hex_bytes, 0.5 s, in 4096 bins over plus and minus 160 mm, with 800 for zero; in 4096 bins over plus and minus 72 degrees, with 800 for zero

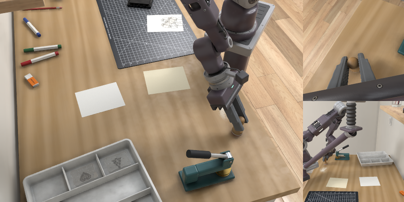R 245 776 575, 45 85 -28, -53 0 -85, 22. Camera 824, -1 76 65, 100 1 0

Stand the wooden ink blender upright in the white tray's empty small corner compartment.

86E96A55C7717FD8E3FE8
